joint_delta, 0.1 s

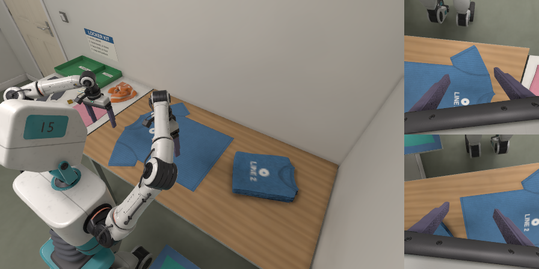R joints 149 25 -124 80 -42 99 -123, 441 -176 360, 2 -3 -100, 25 97 -3, 110. L joints 149 42 -125 96 -49 96 -123, 412 249 306, 0 0 -100, -26 96 0, 110. Torso joints 294. Base. Camera -64 -680 1129, 60 39 -70, 56 -83 2

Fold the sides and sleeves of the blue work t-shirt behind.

R487496487491484484555495 L480502492481478491552495 T499
